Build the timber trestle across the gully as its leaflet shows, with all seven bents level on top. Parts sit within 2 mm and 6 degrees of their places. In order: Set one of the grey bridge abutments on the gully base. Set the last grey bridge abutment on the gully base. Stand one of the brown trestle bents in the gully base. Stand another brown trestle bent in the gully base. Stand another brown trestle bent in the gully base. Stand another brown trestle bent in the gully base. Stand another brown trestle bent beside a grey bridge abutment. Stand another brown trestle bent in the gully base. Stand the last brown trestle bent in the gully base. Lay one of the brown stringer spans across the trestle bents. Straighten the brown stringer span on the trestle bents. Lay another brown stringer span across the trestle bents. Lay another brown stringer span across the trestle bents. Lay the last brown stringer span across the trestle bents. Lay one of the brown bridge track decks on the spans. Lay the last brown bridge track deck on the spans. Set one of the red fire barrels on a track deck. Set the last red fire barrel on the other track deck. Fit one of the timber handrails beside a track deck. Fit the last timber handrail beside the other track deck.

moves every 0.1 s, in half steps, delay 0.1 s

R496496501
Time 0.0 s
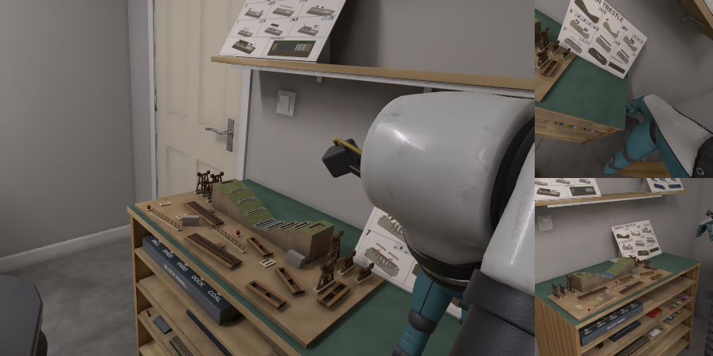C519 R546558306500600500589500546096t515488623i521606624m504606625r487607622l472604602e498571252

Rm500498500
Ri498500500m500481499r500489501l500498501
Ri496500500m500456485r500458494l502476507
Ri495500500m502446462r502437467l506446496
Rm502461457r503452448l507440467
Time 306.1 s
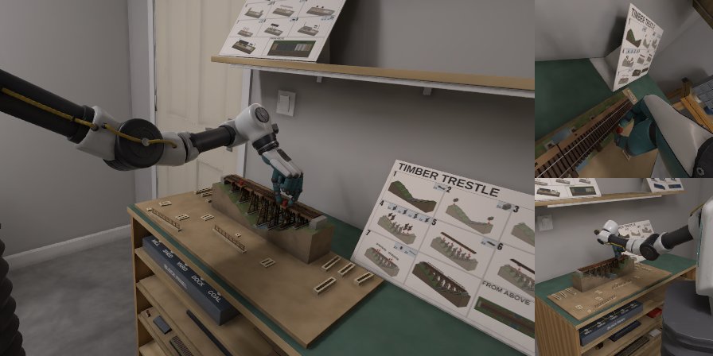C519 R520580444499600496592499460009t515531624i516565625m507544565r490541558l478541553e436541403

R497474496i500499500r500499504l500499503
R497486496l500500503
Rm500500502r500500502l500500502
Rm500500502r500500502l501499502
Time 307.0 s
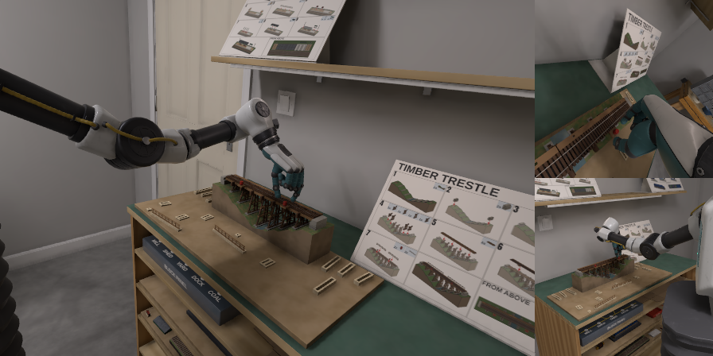C519 R520577444499600496592499460020t515523626i515573627m506542579r490540565l479540559e436540403

Rt501470497i506526498m499555539r500500501
Ri506516497m501544516
Rm502525501
Rt500497499m501512499
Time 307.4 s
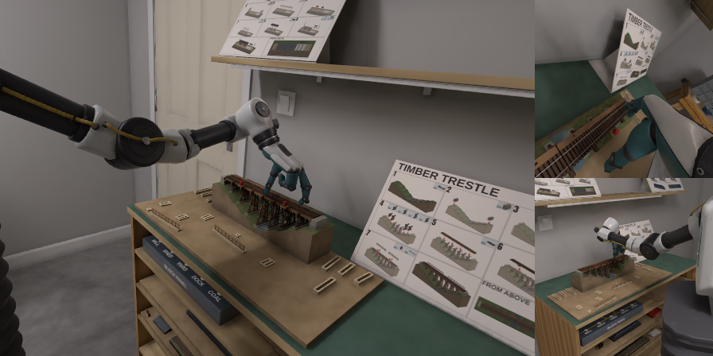C519 R520577444499600496592499460096t515490624i523604625m505597626r490540566l478539560e436540403

hold
R496492499t500511501i500488501m500487500
R491484497500496498500t500516501m500488500
R489478498500492498500t500514501i500488500m500488500
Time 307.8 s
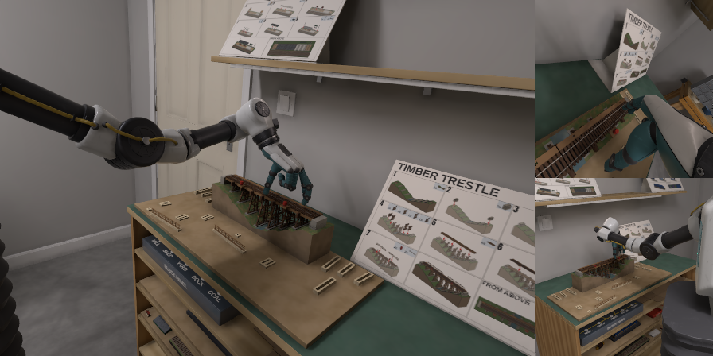C519 R520576444499600496592499460087t515495624i524597626m506597625r490540566l478539560e436540403

R485480496500490500500t499512500i500490500m500488500
R481482495500486500500t499513500i500489500m500488500
R477486496500482500500t500512500i500489500m500488500
R473488496500478500500t500511500i500489500m500488500
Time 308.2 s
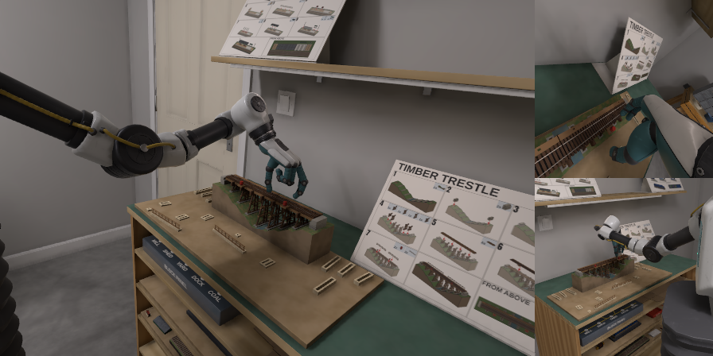C519 R518573444500600495595498468055t515512625i524583626m506582625r490540566l478539560e437543400

R471492495502476502500t500509500i500488500m500488500
R469494495502474502500t500509500i500487500m500488500
R467496495500474500500t500510500i500494500m500495500
R467498495500472500500t500504500i500494500m500495500
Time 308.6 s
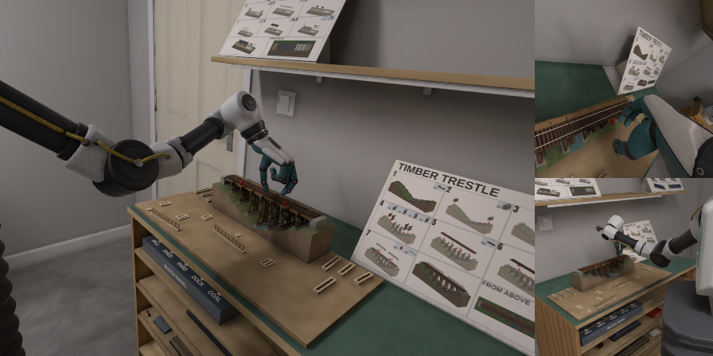C519 R512572443501600496599499484028t515524625i524568626m506567625r490540566l478539560e437549391

R467500495500472500500t500504500
R467500495502472502500t501503499i500496499m500497499
R467502495502474502500t500501500m500499500
R469504495502474502500t500501500
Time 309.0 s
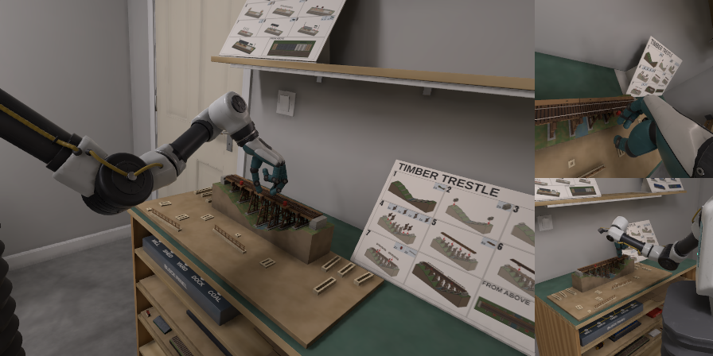C519 R506573442501600497600499502018t515530624i524563625m506563625r490540566l478539560e437554382

R469506495500472502500i500501500
R469508495500472500500
R467510495502472500500
R467512495502474502500
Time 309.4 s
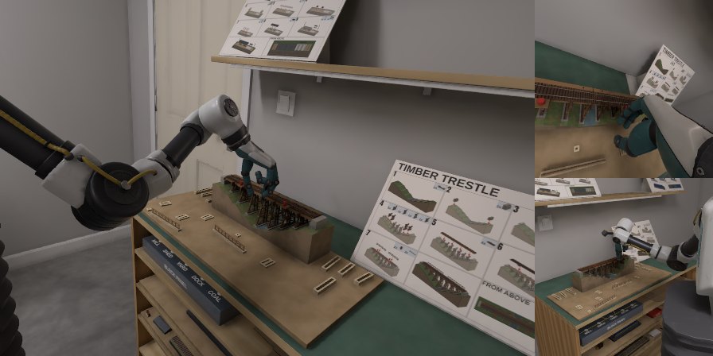C519 R501575442502600497598499521019t515530625i524563625m506563625r490540566l478539560e439556372

R467512497502474502500
R469514497500474502500
R469518497500472502500
R469522495500472502500
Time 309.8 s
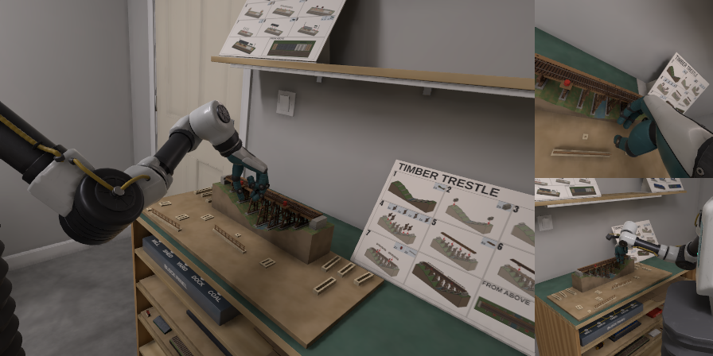C519 R495578441501600498593500538019t515530625i524564625m506563625r490540566l478539560e440555362

R467528495502472500500
R467532497502472500500
R469536497502474502500
R473542496500476502500
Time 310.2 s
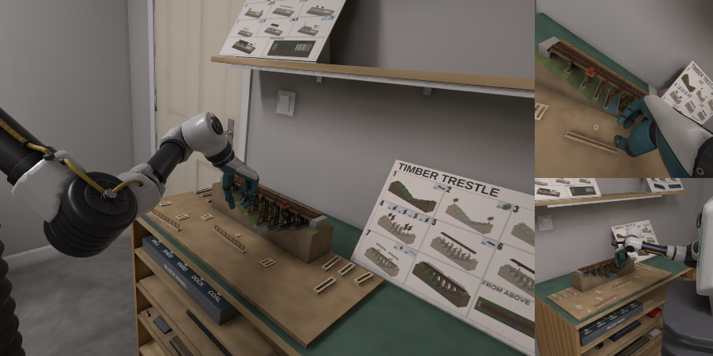C519 R489585440501600499584499554019t515530625i524564625m506563625r490540566l478539560e441554353

R479550497500482502500
R484550499500486500500
R488548500500490500500
R490538500
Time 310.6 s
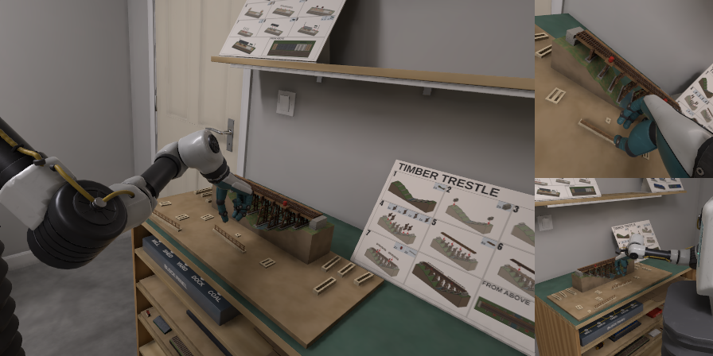C519 R485594439500600499577500564019t515530625i524564625m506563625r490540566l478539560e439556348

R494530501
R496520501
R498508500
hold
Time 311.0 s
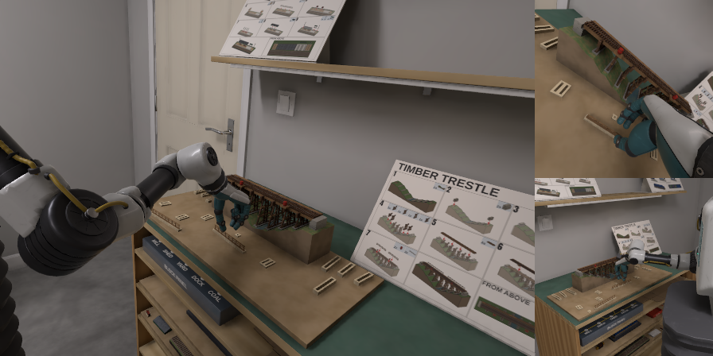C519 R484600440500600499576500565019t515530625i524564625m506563625r490540566l478539560e436559349

hold
hold
R498498500500498500500
R498498502
R500498502500500500500
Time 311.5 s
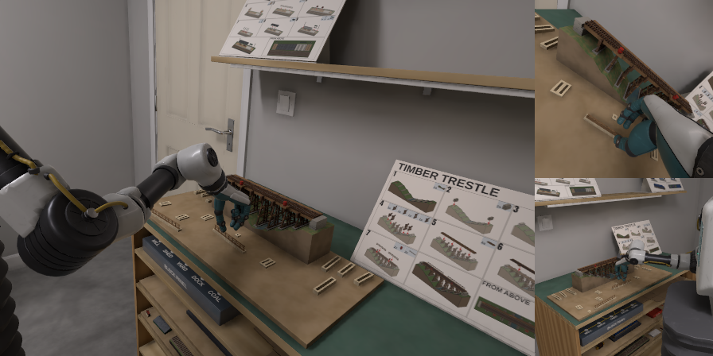C519 R485600439500600499575500566019t515530625i524564625m506563625r490540566l478539560e436559349

hold
R498496500
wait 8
R498512500t500503499m500498499
R500524500t500507498i500498500m500497499r500500498l501500498
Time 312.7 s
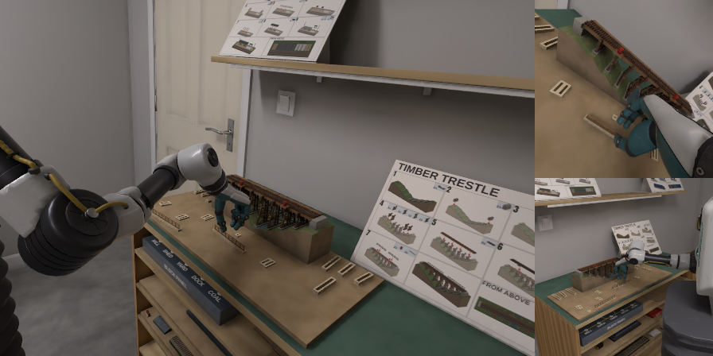C519 R485600440500600499575500566019t515530625i524564625m506563625r490540566l478539560e436559349

R498532500t500502499i500501500m500499499r500500501l501500500
R498528500t500504499i500499499m500498499r500500499l500500499
R496516501i500499500r500500497l500500497
Rm500499500r500500497l500500497
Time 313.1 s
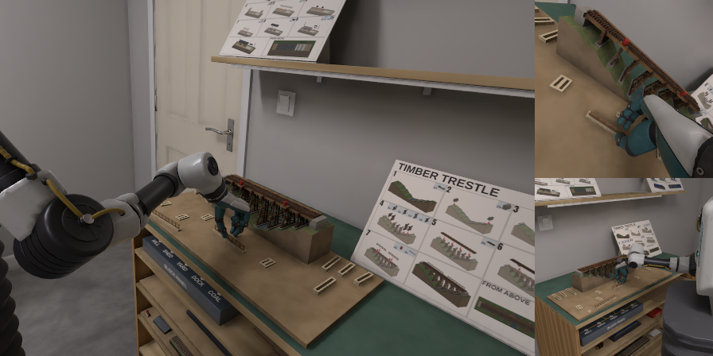C519 R485606440500600499575500566013t515534623i524563625m506561624r490540565l479539559e433562350

R498498500r500500497l501500498
Rt500501500i500499500m500499500r500500497l501501498
Rt500500501i500496500m500497501r500500504l500500503
Rl500499504
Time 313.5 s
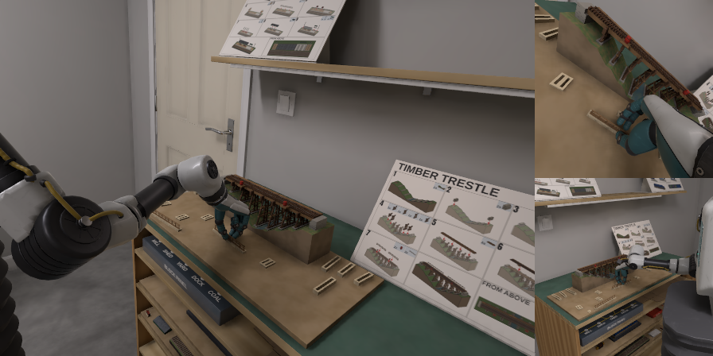C519 R485607440500600499575500566009t515537623i524561625m506560624r490540561l479540555e432563350

R498496500t500500501i500496500m500497501
Rt500502501i500496500m500496500
Ri500496500m500495500
Rt500504500i500496500m500495500
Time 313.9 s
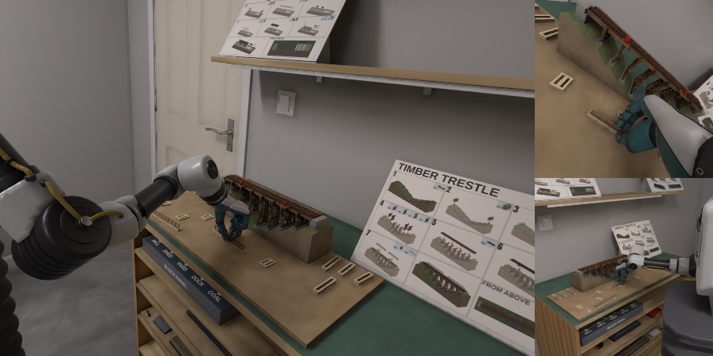C519 R485607440500600499575500566003t515538624i524556625m506555625r490540566l479539559e432563350

Rt500505500i500496500
Rt500501499i500499500m500499499
Rt500505498i499499499m500497498r500500499l500500499
Rt501506498r500500497l501500497
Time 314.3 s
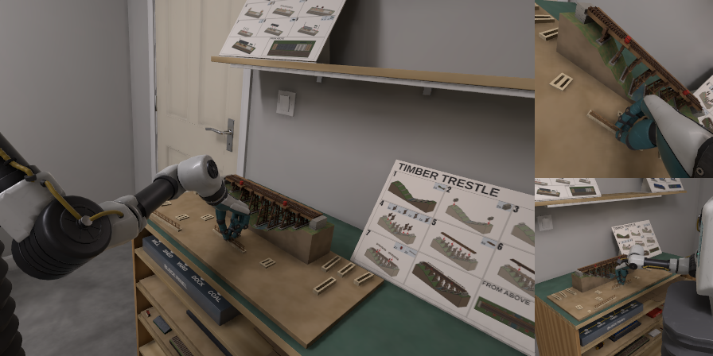C519 R485607440500600499575500566000t515539625i524553625m506553626r490540566l479539559e432563350

R498492500i499498499m500496498
R498482500r500500497l501500497
R498468500t500505498r500500497
R498456500r500500497l500500498
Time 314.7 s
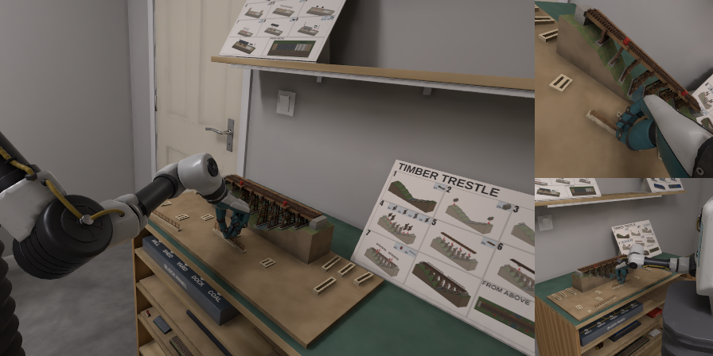C519 R485605440500600499575500566000t515540624i523553625m506553625r490540562l479539556e433562350

R498460500l500501498
R498476500
Rr500501499l500501499
R498496500
